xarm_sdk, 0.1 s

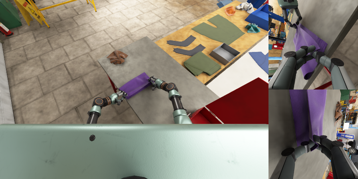R 582 -143 890, 65 51 -56, 44 35 83, 0, tips 0 -4 142, 12 4 144, -12 8 145. L 442 74 889, 50 -71 -50, -59 15 -80, 0, tips 0 2 142, 12 -2 144, -12 -5 144. Base. Head 0 63. Camera 116 0 1637, 45 0 -89, 0 -100 0
right.set_servo_cartesian([582.2, -142.7, 890.1, 124.0, 0.2, 128.2])
right.set_gripper_position(0)
right.move_thumb(0.0, -4.3, 141.8)
right.move_index(11.5, 4.5, 143.8)
right.move_middle(-11.5, 8.1, 145.0)
left.set_servo_cartesian([441.8, 73.9, 889.0, -122.2, -19.8, -132.9])
left.set_gripper_position(0)
left.move_thumb(0.0, 2.4, 142.0)
left.move_index(11.5, -2.4, 144.0)
left.move_middle(-11.5, -5.1, 144.4)
base.move(0.0, 0.0, 0.0)
head.move(0.0, 63.1)

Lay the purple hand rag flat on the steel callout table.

right.set_servo_cartesian([581.2, -143.6, 886.5, 124.0, 0.2, 128.2])
right.move_thumb(0.0, 11.7, 132.6)
right.move_index(11.5, -7.1, 137.7)
right.move_middle(-11.5, -7.2, 137.8)
left.set_servo_cartesian([440.7, 72.6, 886.1, -122.0, -19.4, -133.4])
left.move_thumb(0.0, -14.4, 131.8)
left.move_index(11.5, 9.5, 137.4)
left.move_middle(-11.5, 8.9, 137.4)
head.move(-0.1, 63.0)
